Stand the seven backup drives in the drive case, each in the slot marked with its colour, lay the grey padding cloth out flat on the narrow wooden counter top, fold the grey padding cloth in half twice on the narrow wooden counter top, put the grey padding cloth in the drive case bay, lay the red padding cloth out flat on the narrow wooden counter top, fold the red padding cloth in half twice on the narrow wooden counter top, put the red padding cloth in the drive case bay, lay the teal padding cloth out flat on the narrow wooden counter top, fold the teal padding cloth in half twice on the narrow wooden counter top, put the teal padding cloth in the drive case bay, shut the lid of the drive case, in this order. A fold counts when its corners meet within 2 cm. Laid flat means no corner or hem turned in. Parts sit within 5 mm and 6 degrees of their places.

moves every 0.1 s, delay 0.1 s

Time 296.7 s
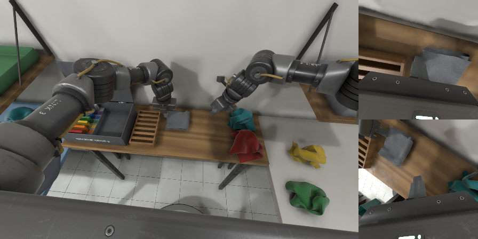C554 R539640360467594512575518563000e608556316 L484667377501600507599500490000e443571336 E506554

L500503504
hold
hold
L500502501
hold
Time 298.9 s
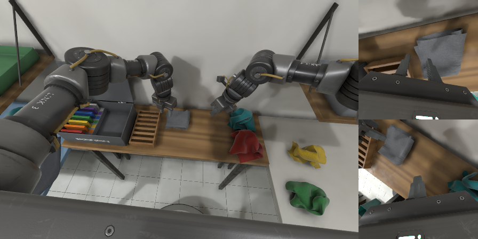C554 R539640360467594512575518563000e608556316 L484660375502600504585501448041e441565338 E506554

L499496495499518501500
L497496497500518501509
L497496497500518501500
L498496496500518501508
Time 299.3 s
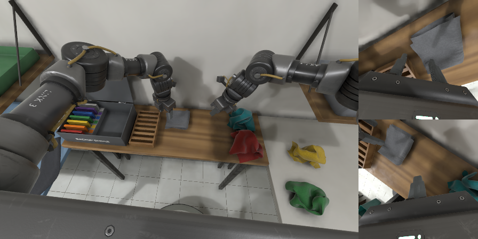C554 R539641360467594512575518563000e608556316 L484659373502600503569501428057e440562338 E506554

L501496495500518501500
L501497495499519501507
L501497495499518501500
L501497495499518501508
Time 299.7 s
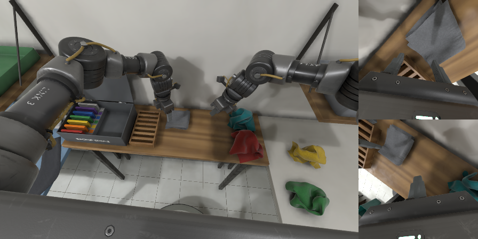C554 R539640360467594512575518563000e608556316 L484657372502600502548501412072e439559339 E506554

L500497495499518501500
L500497495499518501500
L500499496500516501500
L500502496500514500500
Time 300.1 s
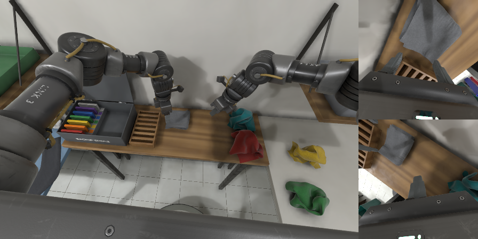C554 R539640360467594512575518563000e608556316 L484656370500600500524500403080e440557339 E506554

L500506497500510500500
L500508498499506500503e505501500
L500509499
L500507500
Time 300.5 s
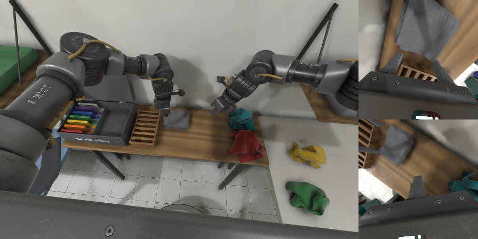C554 R539640360467594512575518563000e608556316 L484658369500600500512500401080e441557339 E506554

hold
hold
hold
hold
hold
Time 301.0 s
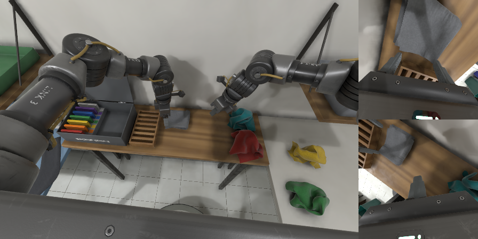C554 R539640360467594512575518563000e608556316 L484660369500600500512499401083e442558339 E506554

L500501500
L500503500
L500505500
L500506500499500500500
L500507500
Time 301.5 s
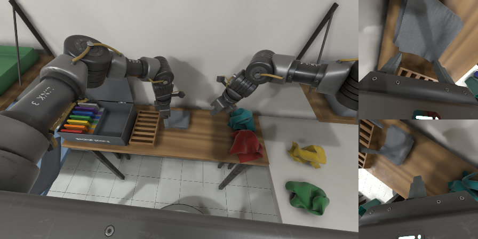C554 R539640360467594512575518563000e608556316 L484661369500600499512499401083e442558338 E506554

L500507500499500500500
L500508500499500500500
L500508500
L501508500499500500500
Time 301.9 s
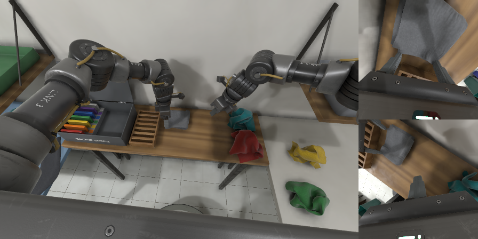C554 R539640360467594512575518563000e608556316 L484665369500600497512497401083e444562338 E506554

L500506501
L500505500499500501500
L500503500499500501497
L500502499500500500496
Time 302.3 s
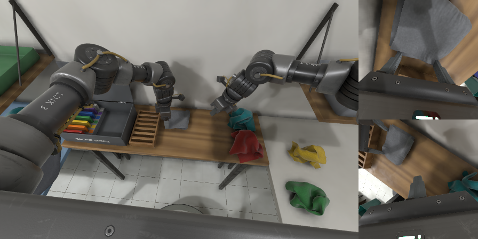C554 R539640360467594512575518563000e608556316 L484667369500600496512496401083e446563338 E506554

L500502499500500500509
hold
hold
hold
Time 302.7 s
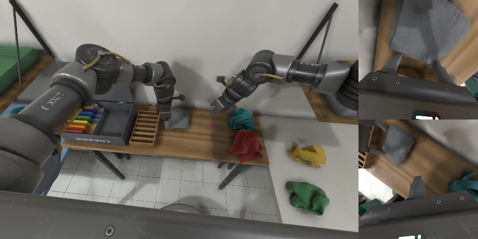C554 R539640360467594512575518563000e608556316 L485667369500600497512497401082e446563338 E506554

hold
hold
L499502500499501500504
L500502501499501500507
L500502501500501500500
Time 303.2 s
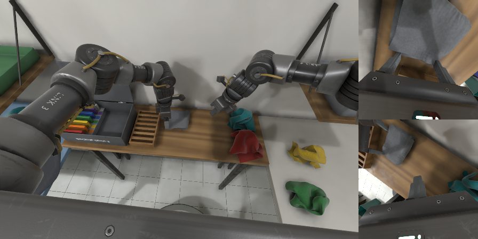C554 R539640360467594512575518563000e608556316 L484667369500600496511496401089e446563338 E506554

L500502502500502500504
L500502502
L500502502499502500504
L501502501499503500500
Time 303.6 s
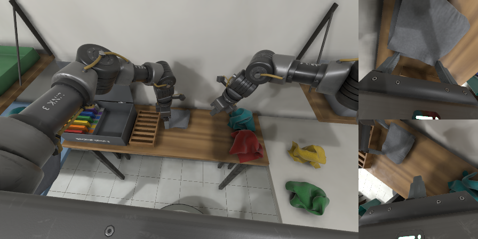C554 R539640360467594512575518563000e608556316 L485667370500600497509497400096e447563338 E506554

L501502502500503500500
L501502502500503500500
L501502502
L501502501499502500500
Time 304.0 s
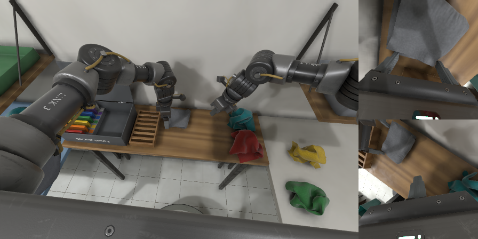C554 R539640360467594512575518563000e608556316 L485667371500600497505497400096e447563338 E506554

L500502500499501500503
hold
L500502500
L500502500499500500497
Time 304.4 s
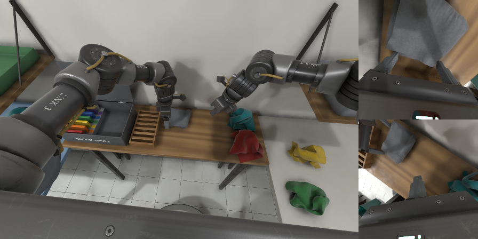C554 R539640360467594512575518563000e608556316 L485667371500600497504497400099e448563337 E506554

hold
hold
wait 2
L499500499
L499498499
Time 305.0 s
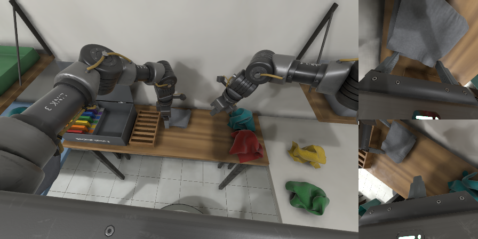C554 R539640360467594512575518563000e608556316 L485667372500600497504497400096e448563337 E506554

L500495499499500500503
L500492499500500500490
L500490500500500500490
L499490502501500500476
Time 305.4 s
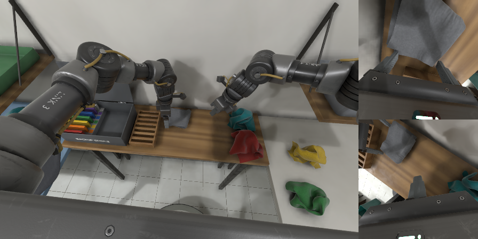C554 R539640360467594512575518563000e608556316 L485665371499600497504497400099e448562337 E506554

L500492504501499499500
L500494506502498499500
L500496506502497500500
L500498505
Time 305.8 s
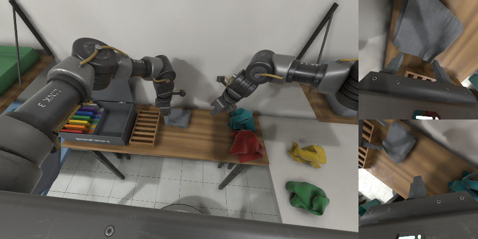C554 R539640360467594512575518563000e608556316 L485662373500600499506499400075e446560338 E506554

L500499503501499500500
hold
hold
L499502500500501500500
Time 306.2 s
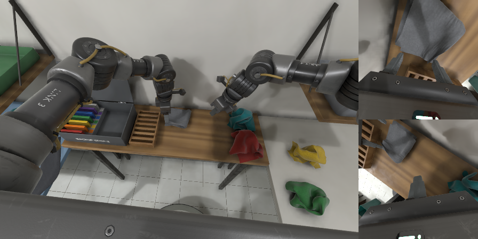C554 R539640360467594512575518563000e608556316 L485661374500600500507500400075e446560338 E506554

L499504499500502500500
L500506499499504500500
L500508499499505500500
L499509499499505500500
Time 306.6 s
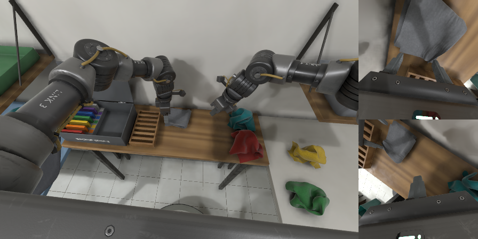C554 R539640360467594512575518563000e608556316 L485663374500600499503499400075e447561338 E506554

L499508498500505500500
L499507499500503500500
L500506500
L500505500
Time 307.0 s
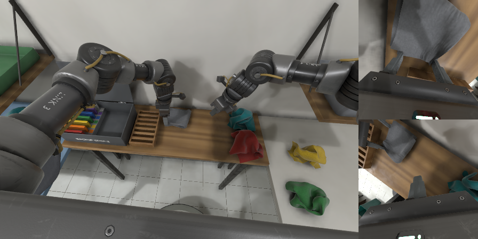C554 R539640360467594512575518563000e608556316 L484666373500600499498499400075e448563337 E506554

L500505500
hold
L499505499
hold
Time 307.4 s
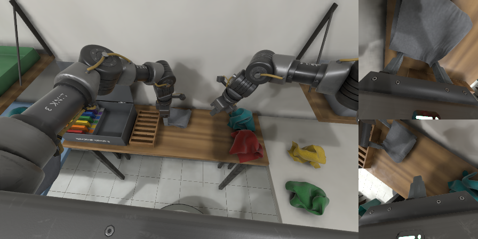C554 R539640360467594512575518563000e608556317 L485667374500600500498500400075e448564338 E506554

hold
L499504499499500500504
hold
hold
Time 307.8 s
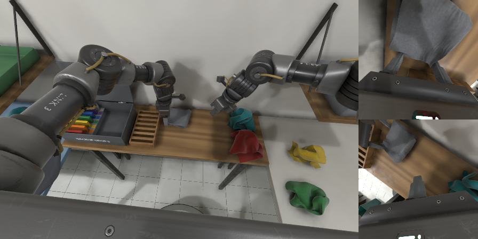C554 R539640360467594512575518563000e608556316 L485667374501600500498500400075e448564338 E506554

L499504499499500501500
L499504499499500501505
L499504498
L499504497499500500505
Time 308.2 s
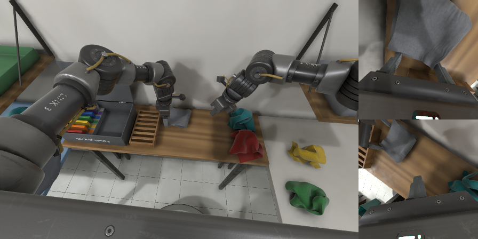C554 R539640360467594512575518563000e608556316 L485667374500600500498500400083e448564338 E506554

hold
L499504497499500500505
L499504496
L500504496
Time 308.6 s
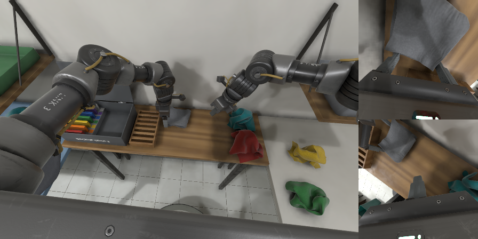C554 R539640360467594512575518563000e608556316 L485667373501600500498500400093e447564338 E506554

L500504496
hold
L499504497
L499504497499500501503
hold
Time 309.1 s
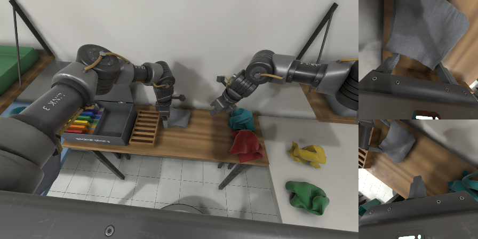C554 R539640360467594512575518563000e608556316 L485667373501600500498500400093e447564338 E506554

hold
hold
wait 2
L499502498
L499499498
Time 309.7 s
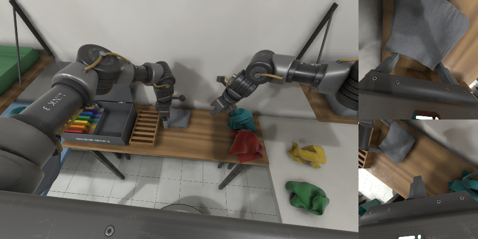C554 R539640360467594512575518563000e608556316 L484667372500600500498500400096e447564338 E506554

L500494499499500500497
L500489499
L500486499e498485502
L499485500500500500489e496484501
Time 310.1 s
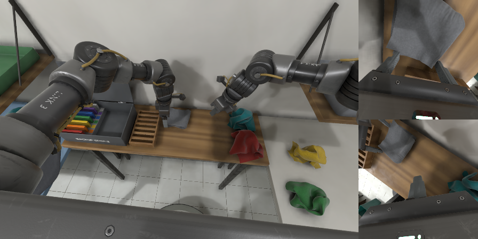C554 R539640360467594512575518563000e608556316 L484665371500600499498499400093e446562338 E506554

L498485499500498499500e491488502
L496485498501495498487
L492485496501491496500
L490484494502488495488
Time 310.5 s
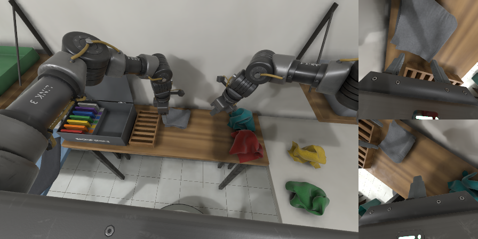C554 R539640360467594512575518563000e608556316 L483659371502600500503500400069e442557339 E506554

L488484493502487494500
L488484492502487494494
L488485493502487494500
L490485494502487494500
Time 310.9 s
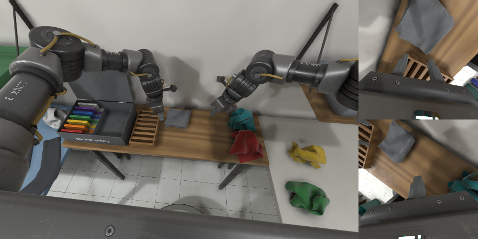C554 R539640360467594512575518563000e608556316 L479652368510599504521502402050e428553338 E506554

L492489495501490495500
L494492497500493497500
L497497498
hold
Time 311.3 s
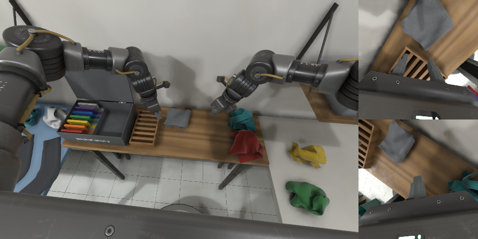C554 R539640360467594512575518563000e608556316 L476648366515599507534502406050e417552337 E506554

L500500500500500500500
L500500500
hold
R498500500500501500510 L500500499499498499496
R495502501501504500507 L500500499498495497500
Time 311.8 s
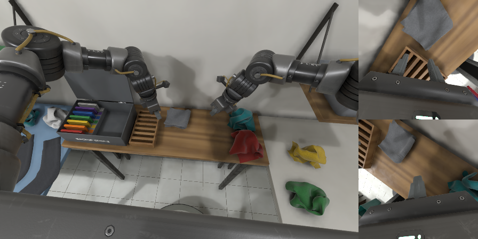C554 R539640360467594512575518563000e608556316 L475648366515599507534502406050e416552337 E506554

R492503501501508499509 L500500500497491495493
R490504501502510498500 L499500500496487494500
R488504501502511497509 L499501499495485493497
R488505501502512497500 L499501499495485493500e487506496
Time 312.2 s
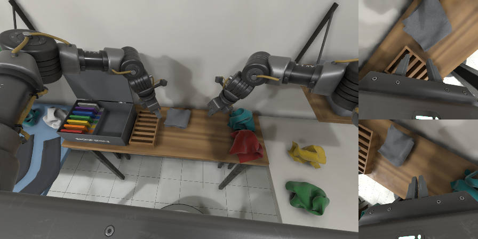C554 R536641361470594517581516556008e606558317 L475648366520598505545496411043e413554336 E506554

R488505501502512498505 L499500499495485493496
R489505501502512498500 L499500500495485493500
R489504501502512498504 L500500499495485493497
R488504501502512497500 L500500500495485493500
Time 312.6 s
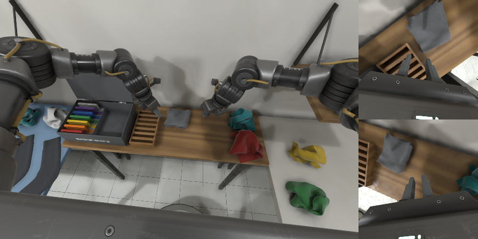C554 R531644361476594524590512542018e600560319 L475648366528596504562484423036e407557334 E506554

R488504501502512497505 L500500500495485492496
R488504501502512497500e477500507 L499500500495485492500
R488504501502512498504 L499499500496485493497
R489504501502512498500 L499500500495485493500
